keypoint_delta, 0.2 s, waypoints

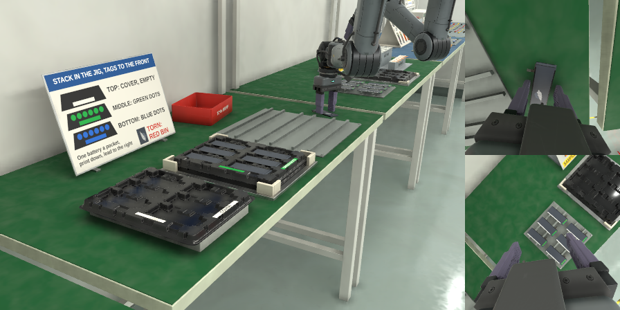R 523 254 2070, -16 88 45, 93 -2 37, 94. L 343 473 1722, 0 100 0, 83 0 56, 50. Base. Camera 481, 0 36 93, 100 -1 0

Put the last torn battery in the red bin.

R500500500 L500503500500500500500500500 B500500500
